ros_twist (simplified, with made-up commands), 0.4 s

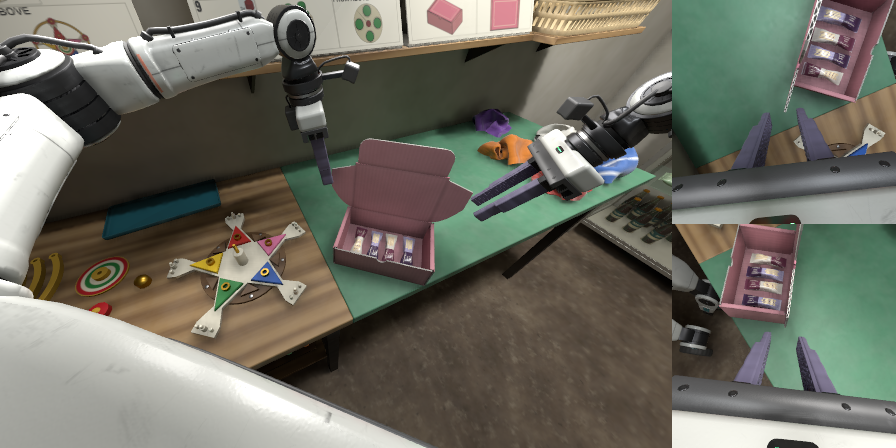R 574 -162 942, -4 51 -86, 100 4 -2, 40. L 556 187 963, 8 -15 -98, -90 -45 0, 40. Base. Head 18 49. Camera 144 25 1280, 63 21 -75, 32 -95 0

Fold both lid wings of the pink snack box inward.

right_twist: {linear: {x: -0.009, y: 0.021, z: -0.005}, angular: {x: 0.00, y: -0.03, z: -0.10}}
right_gripper: {position: 0.040}
left_twist: {linear: {x: -0.005, y: -0.010, z: -0.001}, angular: {x: -0.08, y: -0.04, z: -0.11}}
left_gripper: {position: 0.040}
cmd_vel: {linear: {x: 0.000, y: 0.000}, angular: {z: 0.000}}
head: {pan: 0.00, tilt: 0.00}
